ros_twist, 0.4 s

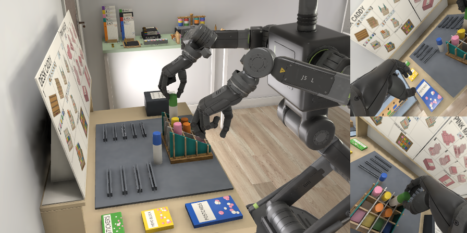R 490 -6 213, 3 0 -100, 100 0 3, 19, tips 15 31 124, 24 67 125, 6 62 124, -11 42 56, -22 42 51. L 451 339 239, 0 0 -100, -97 26 0, 36, tips 15 -21 125, 24 -72 125, 7 -72 126, -10 -40 66, -22 -39 59. Base. Camera 693 1106 676, -17 -88 -44, -98 19 -2

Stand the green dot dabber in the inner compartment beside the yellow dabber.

right_twist: {linear: {x: 0.001, y: 0.000, z: -0.115}, angular: {x: 0.00, y: 0.00, z: 0.00}}
right_gripper: {position: 0.004}
right_thumb: {thumb_x: 0.000, thumb_y: 0.000, thumb_z: 0.000}
right_index: {index_x: 0.000, index_y: 0.000, index_z: 0.000}
right_middle: {middle_x: 0.000, middle_y: 0.000, middle_z: 0.000}
right_ring: {ring_x: 0.000, ring_y: 0.000, ring_z: 0.000}
right_little: {little_x: 0.000, little_y: 0.000, little_z: 0.000}
left_twist: {linear: {x: 0.000, y: 0.000, z: 0.000}, angular: {x: 0.00, y: 0.00, z: 0.00}}
left_gripper: {position: 0.036}
left_thumb: {thumb_x: 0.000, thumb_y: 0.000, thumb_z: 0.000}
left_index: {index_x: 0.000, index_y: 0.000, index_z: 0.000}
left_middle: {middle_x: 0.000, middle_y: 0.000, middle_z: 0.000}
left_ring: {ring_x: 0.000, ring_y: 0.000, ring_z: 0.000}
left_little: {little_x: 0.000, little_y: 0.000, little_z: 0.000}
cmd_vel: {linear: {x: 0.000, y: 0.000}, angular: {z: 0.000}}
